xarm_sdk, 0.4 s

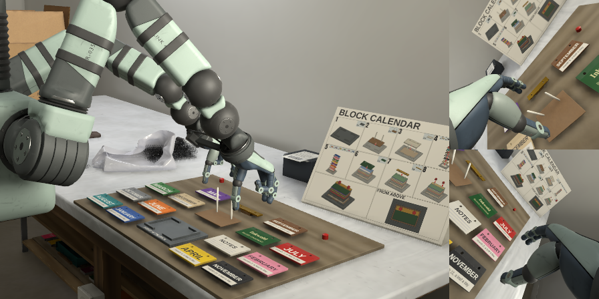R 443 -302 180, 1 0 -100, 100 -1 1, 67, tips 13 0 104, 19 79 105, 5 79 105, -8 34 56. L 594 -10 130, 2 -1 -100, -100 0 -2, 77, tips 13 5 104, 20 -84 105, 5 -84 105, -8 -33 55. Base. Camera -303 -1130 566, 61 75 -25, 78 -62 4
right.set_servo_cartesian([443.1, -301.7, 179.7, 179.6, -0.1, 89.5])
right.set_gripper_position(705)
right.move_thumb(12.8, -0.4, 104.4)
right.move_index(19.4, 79.0, 105.4)
right.move_middle(5.1, 79.2, 105.3)
right.move_ring(-8.4, 34.2, 55.7)
left.set_servo_cartesian([593.7, -9.6, 130.0, -179.1, -0.3, -90.1])
left.set_gripper_position(812)
left.move_thumb(12.9, 5.5, 104.2)
left.move_index(19.7, -83.9, 105.3)
left.move_middle(5.2, -84.4, 105.2)
left.move_ring(-8.4, -33.4, 55.3)
base.move(0.0, 0.0, 0.0)

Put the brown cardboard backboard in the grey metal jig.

right.set_servo_cartesian([459.6, -277.8, 165.6, 179.6, 0.0, 89.5])
right.set_gripper_position(709)
right.move_index(19.3, 78.8, 105.4)
right.move_middle(5.1, 79.3, 105.3)
right.move_ring(-8.4, 33.4, 56.2)
left.set_servo_cartesian([594.8, -11.9, 119.0, -179.1, -0.4, -90.1])
left.set_gripper_position(815)
left.move_thumb(12.8, 4.6, 104.8)
left.move_index(19.8, -83.9, 105.3)
left.move_middle(5.2, -84.6, 105.2)
left.move_ring(-8.4, -33.4, 55.2)
base.move(0.0, 0.1, 0.0)
